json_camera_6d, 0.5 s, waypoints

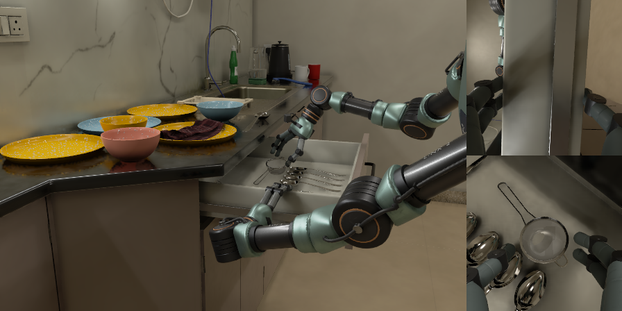R 165 4 1520, -55 82 15, -38 -40 83, 73, tips 0 -45 145, 12 45 147, -12 45 147. L 126 134 1142, 58 -21 78, 0 97 26, 88, tips 0 52 146, 12 -54 147, -12 -52 147. Camera 470, -1 -96 -27
{"right": {"position": [0.165, 0.004, 1.520], "rotation": [-0.743, -0.404, -0.534, -0.378, -0.404, 0.833], "gripper": 0.073, "thumb": [0.000, -0.045, 0.145], "index": [0.012, 0.045, 0.147], "middle": [-0.012, 0.045, 0.147]}, "left": {"position": [0.126, 0.134, 1.142], "rotation": [0.811, 0.152, -0.564, -0.001, 0.966, 0.260], "gripper": 0.088, "thumb": [0.000, 0.052, 0.146], "index": [0.012, -0.054, 0.147], "middle": [-0.012, -0.052, 0.147]}}

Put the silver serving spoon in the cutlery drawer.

{"right": {"position": [0.188, -0.073, 1.514], "rotation": [-0.683, -0.253, -0.685, -0.492, -0.533, 0.688], "gripper": 0.029, "thumb": [0.000, -0.022, 0.145], "index": [0.012, 0.022, 0.147], "middle": [-0.012, 0.022, 0.147]}, "left": {"position": [0.132, 0.134, 1.139], "rotation": [0.806, 0.153, -0.572, 0.007, 0.963, 0.268], "gripper": 0.073, "thumb": [0.000, 0.016, 0.140], "index": [0.012, -0.024, 0.145], "middle": [-0.012, -0.024, 0.145]}}
